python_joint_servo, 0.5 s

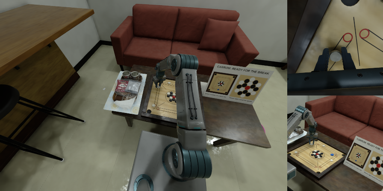R joints -11 61 9 76 -12 45 -12, 652 177 521, -1 -1 -100, 59 -81 0, 27. Torso joints 264. Base. Camera -5 167 1265, 56 13 -82, 23 -97 0
arm.servo_j([-0.197, 1.059, 0.162, 1.319, -0.209, 0.787, -0.208])
arm.gripper.move(0.027)
torso.move(0.264)
base.move(0.000, 0.000, 0.000)

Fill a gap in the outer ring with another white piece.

arm.servo_j([-0.098, 0.976, 0.107, 1.446, -0.135, 0.731, -0.094])
arm.gripper.move(0.023)
base.move(0.000, 0.000, -0.001)
